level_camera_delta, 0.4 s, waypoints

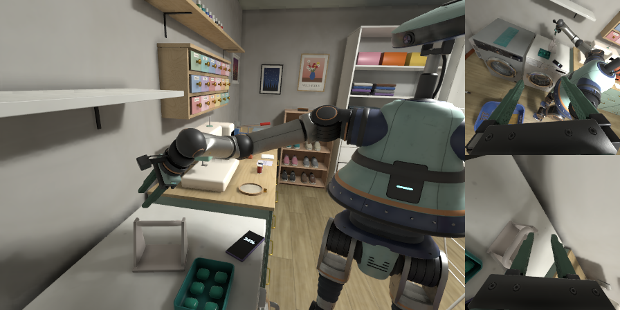R -231 304 557, -62 75 24, -44 -58 69, 36. L 688 -47 282, -80 58 15, -7 -35 94, 80. Camera 532, 1 30 95, 100 -3 0

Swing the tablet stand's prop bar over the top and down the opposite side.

R526547459535538523500 L500500500
